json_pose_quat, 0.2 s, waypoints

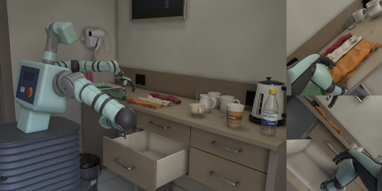R 439 -229 741, 44 4 -90, 90 -1 44, 61, tips 13 2 104, 18 76 105, 3 76 105. L 636 5 927, 7 -15 -99, -100 0 -7, 62, tips 13 -2 105, 17 -76 106, 3 -77 105. Base. Camera -524 -1347 1259, 68 71 -20, 73 -69 2
{"right": {"position": [0.439, -0.229, 0.741], "rotation": [0.144, 0.689, 0.689, 0.173], "gripper": 0.061, "thumb": [0.013, 0.002, 0.104], "index": [0.018, 0.076, 0.105], "middle": [0.003, 0.076, 0.105]}, "left": {"position": [0.636, 0.005, 0.927], "rotation": [0.031, 0.701, -0.708, 0.079], "gripper": 0.062, "thumb": [0.013, -0.002, 0.105], "index": [0.017, -0.076, 0.106], "middle": [0.003, -0.077, 0.105]}, "base": [0.000, 0.000, 0.000]}

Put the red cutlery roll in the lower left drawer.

{"right": {"position": [0.475, -0.223, 0.763], "rotation": [0.117, 0.692, 0.694, 0.162], "thumb": [0.013, 0.003, 0.104], "middle": [0.003, 0.077, 0.105]}, "left": {"position": [0.640, 0.010, 0.927], "rotation": [0.030, 0.701, -0.708, 0.079], "index": [0.017, -0.077, 0.105], "middle": [0.003, -0.076, 0.105]}}
